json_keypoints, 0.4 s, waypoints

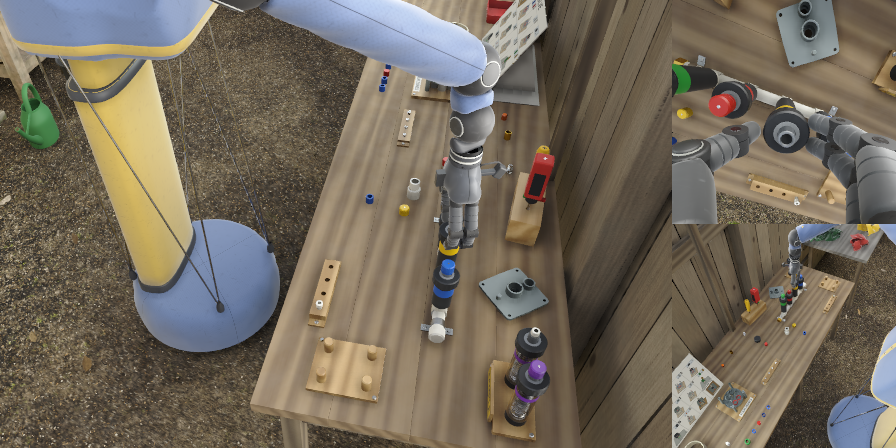R 826 -475 186, 1 0 -100, 25 -97 0, 54, tips 0 -39 177, 15 37 178, -15 37 178. Base. Camera 720 -1337 1019, -11 70 -70, 99 16 0
{"arm": {"points": [824.5, -474.8, 306.5, 816.4, -438.9, 186.4, 834.9, -510.6, 186.6], "thumb": [0.0, -39.1, 176.7], "index": [15.2, 37.4, 178.3], "middle": [-15.2, 37.4, 178.4]}, "base": [0.0, 0.0, 0.000]}

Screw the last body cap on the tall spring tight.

{"arm": {"points": [824.6, -474.3, 306.5, 820.1, -442.6, 186.5, 831.4, -505.9, 186.6], "thumb": [0.0, -34.1, 176.7], "index": [15.2, 34.0, 178.3], "middle": [-15.2, 33.3, 178.4]}}
